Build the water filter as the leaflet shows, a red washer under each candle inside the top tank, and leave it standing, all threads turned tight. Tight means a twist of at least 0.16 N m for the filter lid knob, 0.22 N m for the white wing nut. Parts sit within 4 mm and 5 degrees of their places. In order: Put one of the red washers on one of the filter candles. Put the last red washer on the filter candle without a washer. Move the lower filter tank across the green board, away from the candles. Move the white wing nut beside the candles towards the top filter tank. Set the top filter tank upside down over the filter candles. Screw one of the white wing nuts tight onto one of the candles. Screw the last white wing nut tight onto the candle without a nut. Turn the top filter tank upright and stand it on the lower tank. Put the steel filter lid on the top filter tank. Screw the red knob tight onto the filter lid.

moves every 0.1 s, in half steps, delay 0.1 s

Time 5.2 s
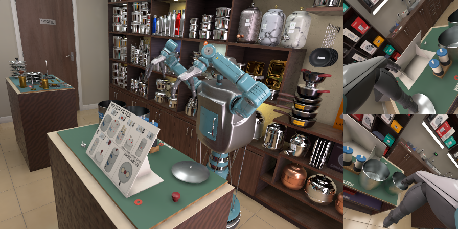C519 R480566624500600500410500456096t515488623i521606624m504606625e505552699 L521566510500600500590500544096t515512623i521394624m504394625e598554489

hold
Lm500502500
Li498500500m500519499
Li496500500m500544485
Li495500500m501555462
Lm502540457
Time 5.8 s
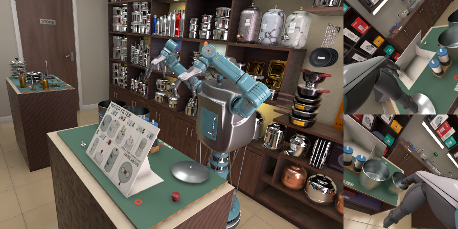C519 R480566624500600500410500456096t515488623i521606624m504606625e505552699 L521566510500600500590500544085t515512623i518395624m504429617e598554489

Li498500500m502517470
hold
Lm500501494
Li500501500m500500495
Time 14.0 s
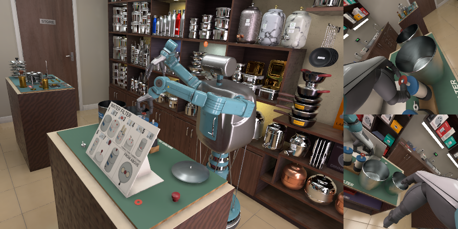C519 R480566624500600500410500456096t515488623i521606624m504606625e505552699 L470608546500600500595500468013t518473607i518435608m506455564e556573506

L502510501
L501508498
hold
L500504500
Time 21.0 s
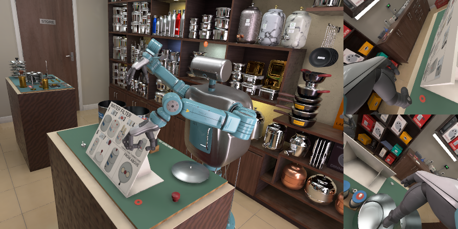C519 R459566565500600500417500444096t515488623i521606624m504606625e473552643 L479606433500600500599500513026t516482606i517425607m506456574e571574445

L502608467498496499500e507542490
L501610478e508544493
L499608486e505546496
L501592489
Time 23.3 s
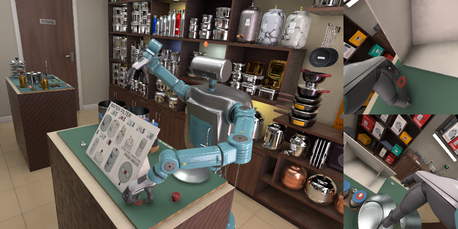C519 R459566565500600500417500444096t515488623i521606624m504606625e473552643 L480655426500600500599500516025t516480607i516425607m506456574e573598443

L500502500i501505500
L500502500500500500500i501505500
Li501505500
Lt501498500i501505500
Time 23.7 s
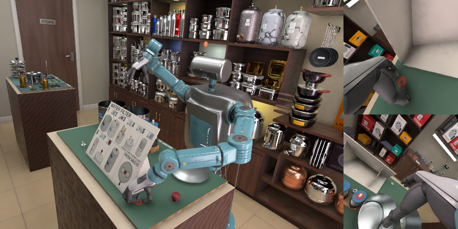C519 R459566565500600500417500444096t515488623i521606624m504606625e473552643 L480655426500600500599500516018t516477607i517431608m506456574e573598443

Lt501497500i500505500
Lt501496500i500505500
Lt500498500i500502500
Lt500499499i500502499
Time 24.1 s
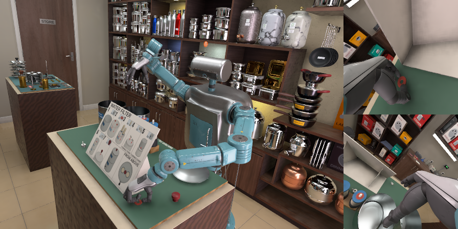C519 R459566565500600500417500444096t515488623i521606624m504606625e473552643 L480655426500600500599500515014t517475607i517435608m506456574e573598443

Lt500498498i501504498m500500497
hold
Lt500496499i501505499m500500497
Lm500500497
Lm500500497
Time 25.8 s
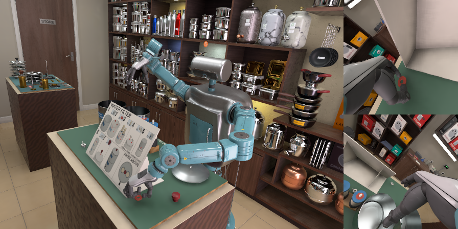C519 R459566565500600500417500444096t515488623i521606624m504606625e473552643 L480650426500600500599500516014t517474607i518434609m506455565e574594443

hold
R500496500 L500496500
R502486501e490502493 L500486500e503506504
R504472502e485496485 L500470500e502504510
R504460502e488486484 L500458500499500502500e501494514
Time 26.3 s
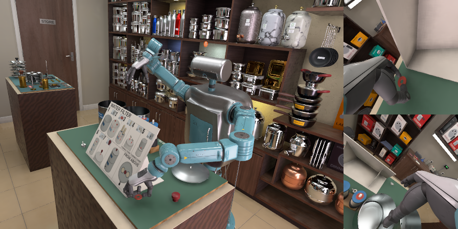C519 R459565565500600500417500444096t515488623i521606624m504606625e472552642 L480648426500600500599500515014t517474607i518434609m506455565e574595443

R504450502499500502500e491476484 L502448501e499484515
R502448501e495472484 L501448503e496478516
R500454500e498470487 L500454500e493474517
R498460499e500470491 L500460500e493472517
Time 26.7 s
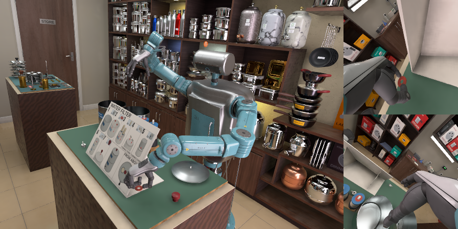C519 R460555565499600499417499444096t515488623i521606624m504606625e470548639 L480638426499600499599501515014t517474607i518434609m506455565e574592446

R498460499e501468494 L500460500e493470517
R500460500e501468494 L500460500e493470517
R500460500e500468491 L498460499e493468517
R498460499e500470491 L500462500e493468517
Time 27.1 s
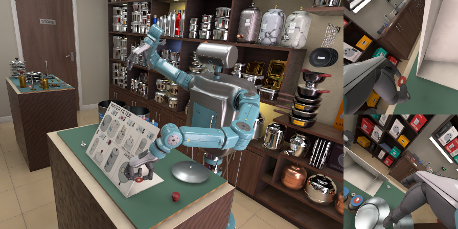C519 R459546565500600499417499444096t515488623i521606624m504606625e470541637 L480629426499600499599501515014t517474607i518434609m506455565e573585450

R498458499e500468491 L500458500e493466517
R500456500e501466489 L500458500e491466518
R500458500e499468488 L500458500e490466519
R498460499e499470488 L500462500e490466519
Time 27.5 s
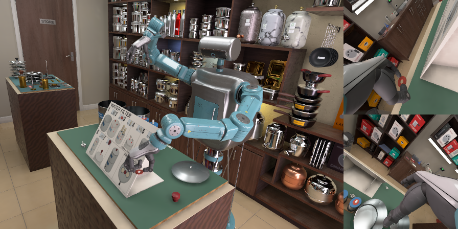C519 R459537565500600499417499444096t515488623i521606624m504606625e470534635 L480620426499600499599501515014t517474607i518434609m506455565e571578453

R498466499501500498500e498474490 L498466499e487466520
R498476499e497482489 L500478500501500498500e488476518
R496490498e495498488 L500492500e491492513
Re497506489 Le494504506
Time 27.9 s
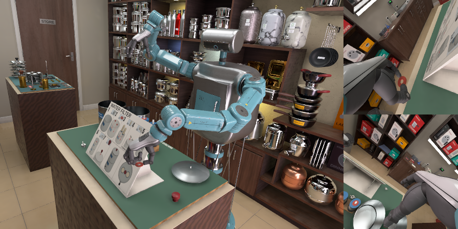C519 R459529565500600500417500444096t515488623i521606624m504606625e470529633 L480613426500600500599500515014t517474607i518434609m506455565e569571457

hold
hold
hold
L500472504i501506497
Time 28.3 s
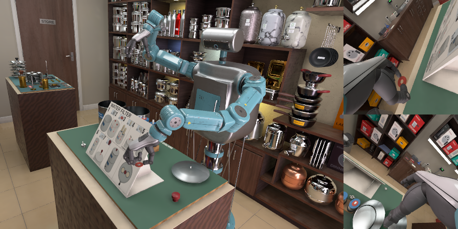C519 R459529565500600500417500444096t515488623i521606624m504606625e469530632 L480613426500600500599500515014t517474607i518434609m506455565e568572458

L502442510
L502414526
L506402544
L507406567500498500500
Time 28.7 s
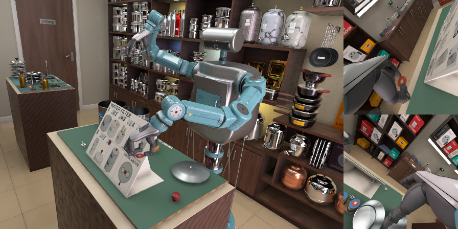C519 R459529565500600500417500444096t515488623i521606624m504606625e469530632 L480602429500600500599500515014t517474607i518434609m506455565e569569457

L509422586500496500500
L508444600500494500500
L507462610501492498500
L507478615501492498500
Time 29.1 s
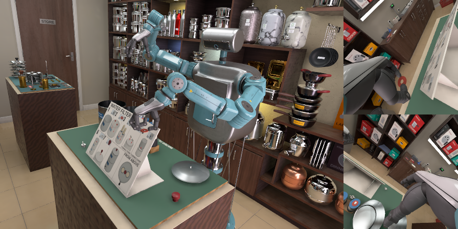C519 R459529565500600500417500444096t515488623i521606624m504606625e469530632 L482586446499600499598501518014t517474607i518434609m506455565e572566455

L507488619500492500500e486504509
L507498619502494501500e482506513
L505506618503494499500
L503514617503492499500
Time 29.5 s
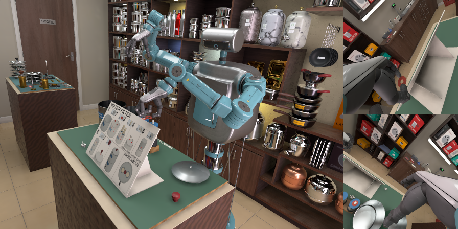C519 R459529565500600500417500444096t515488623i521606624m504606625e469530632 L483583471499600499597501524014t517474607i518434609m506455565e569567457

L503520617500492500500
R500500500 L503524617500492500500
L503528615501492498500
L501532614501492498500e451514549
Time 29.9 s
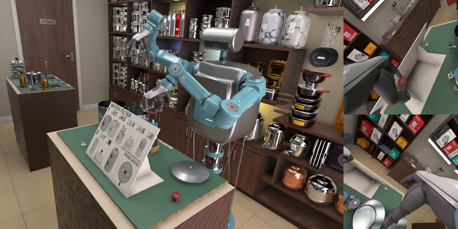C519 R459529565500600500417500444096t515488623i521606624m504606625e469530632 L484587496499600499596501530014t517474607i518434609m506455565e560571464

L500538611500494500500e454494544
L499548608502494501500e459470535
L498556597502494501500e463470535
L499560570e476498533
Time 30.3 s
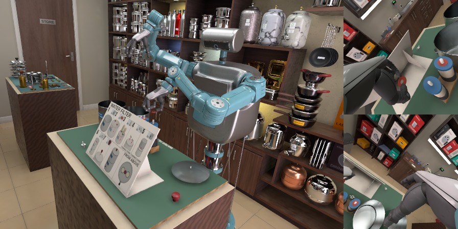C519 R459529565500600500417500444096t515488623i521606624m504606625e469530632 L484595520500600499594501534014t517474607i518434609m506455565e550570473

L498554542e487518525
L500534518
hold
hold
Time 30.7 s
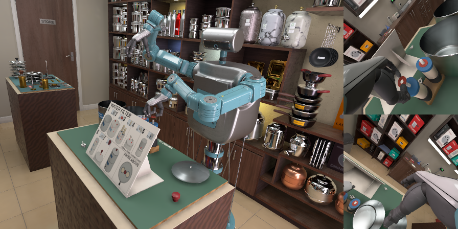C519 R459529565500600500417500444096t515488623i521606624m504606625e469530632 L484606530500600499593501536014t517474607i518434609m506455565e547571478

hold
L500506500
L500514500
L501516498
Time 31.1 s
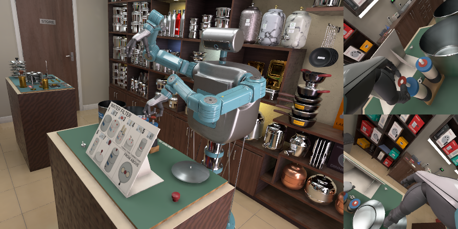C519 R459529565500600500417500444096t515488623i521606624m504606625e469530632 L484606530499600500593501536014t517474607i518434609m506455565e547571478

L501514498
L500510500
L500506500
L500504500
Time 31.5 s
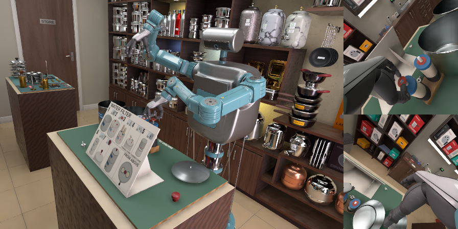C519 R459529565500600500417500444096t515488623i521606624m504606625e469530632 L484609530500600500593501536014t517474607i518434609m506455565e547573478

L502504501
L500504500
L498502499
L498502499
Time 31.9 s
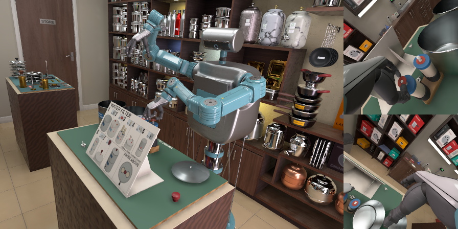C519 R459529565500600500417500444096t515488623i521606624m504606625e469530632 L484610530499600500593501536014t517474607i518434609m506455565e548573478

L500504500
L500508500
L500510500
L500510500
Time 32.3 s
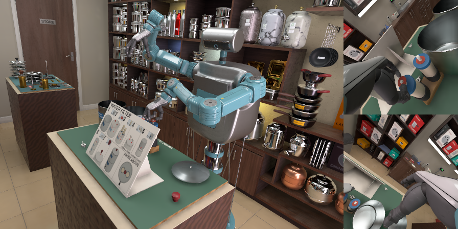C519 R459529565500600500417500444096t515488623i521606624m504606625e469530632 L484611530499600500593501536014t517474607i518434609m506455565e548574478

L500512500
L500514500
L500512500
L500508500
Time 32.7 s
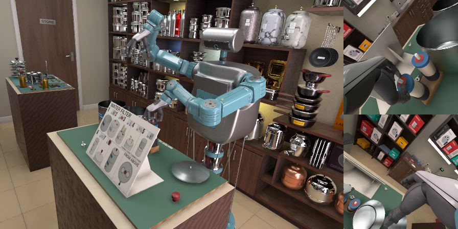C519 R459529565500600500417500444096t515488623i521606624m504606625e469530632 L484613530500600500593501536014t517474607i518434609m506455565e548575478

hold
L500500500
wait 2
Ri499500500m500493500
Ri497500500m500467494
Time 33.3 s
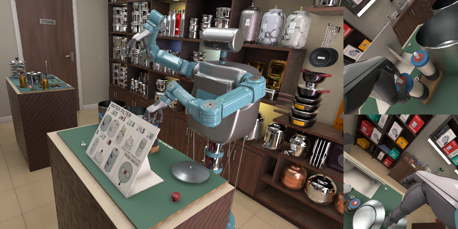C519 R459529565500600500417500444096t515488623i521606624m504606625e469530632 L484614530500600500593501536014t517474607i518434609m506455565e548576478

Ri495500500m501445473
Ri495500500m502450457
Rm502473461
hold
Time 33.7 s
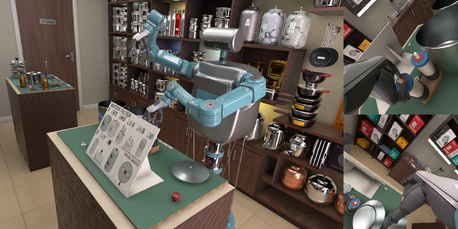C519 R459529565500600500417500444075t515488623i516605624m505551599e469530632 L484614530499600500593501536014t517474607i518434609m506455565e548576478

Rm500497492
Rm500500495
hold
hold
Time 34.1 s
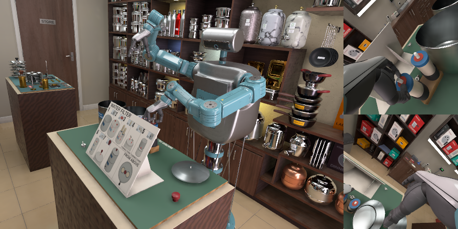C519 R459529565500600500417500444072t515488623i515605624m506543577e469530632 L484614530499600500593501536014t517474607i518434609m506455565e548576478

Rm500500499
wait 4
Lt499499499i500504498
L500498500t500499500i500501500
L500496500t500501500i500499500
L500496500t500502500i500498500
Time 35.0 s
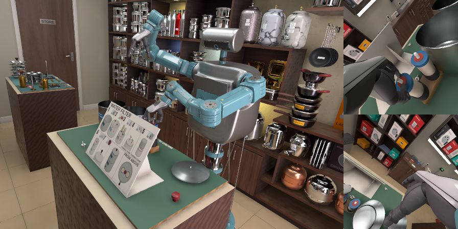C519 R459529565500600500417500444072t515488623i515605624m506544574e469530632 L484614530500600500593501536014t517474607i517434609m506455565e548576478

L500492500t500503500i500497500
L500484500t499507500i499492499m500501504
L500472500t498511502i498488500m500501507
L500460500t497514509i498485508m500501507
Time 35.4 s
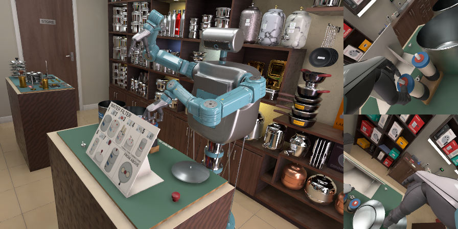C519 R459529565500600500417500444072t515488623i515605624m506544574e469530632 L484612530499600500593501536020t517478607i517430608m506455565e548575478

R501504498 L502442501t499513515i499484517m500500505
R500510496496502498500e502500510 L505426498502500501500t501515513i500484514m500500503e491454495
R500530487486508492500e503506529 L514418494510498503500t501516508i500486507e503442477
R501548478475514487500e504518543 L523420492517498507500t501516502i500486500m500500501e516438461
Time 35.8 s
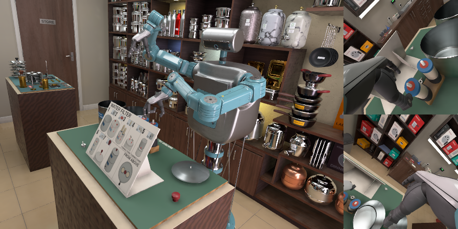C519 R459530564501600499417500445072t515488623i515605624m506544574e469530632 L485601530499600500593501536048t515496622i515408624m506456573e546569478

R501554476474514486500e500528538 L527438492520498509500t500510499e524450459
R502546479477512488500 L523460492517498507500t499505499e525474466
R500526487486506492500 L512480495510498503500t499502499
R500510496 L504494500504500500500
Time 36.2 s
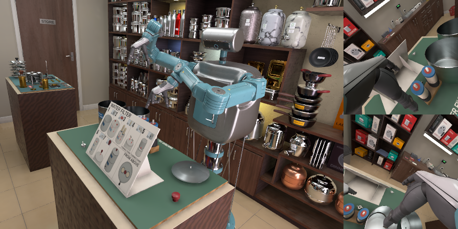C519 R459540559509598482412499453072t515488623i515605624m506544574e470535640 L489587529494599512593501537070t516511623i515396624m506456574e551559470

hold
hold
hold
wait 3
B500497500
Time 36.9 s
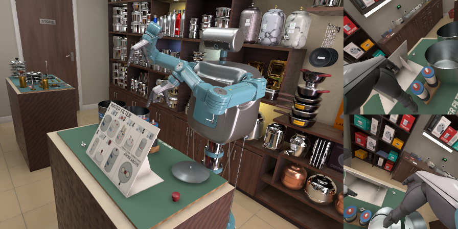C519 R459541558510597479411499454072t515488623i515605624m506544574e469536640 L490586529494599514593501537071t515512623i515396624m506456574e551559470

B500489501
B501480502
B503470502
B504462503
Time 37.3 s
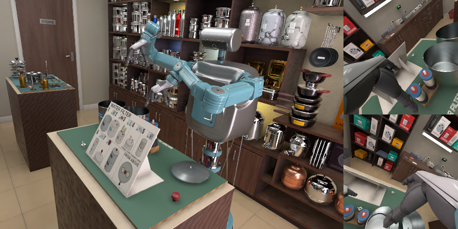C519 R456541563510597479412499453072t515488623i515605624m506544574e467536643 L487586533493599515593501538071t515512623i515396624m506456574e549559473

B504454504
B504448504
B505442504
B506438505
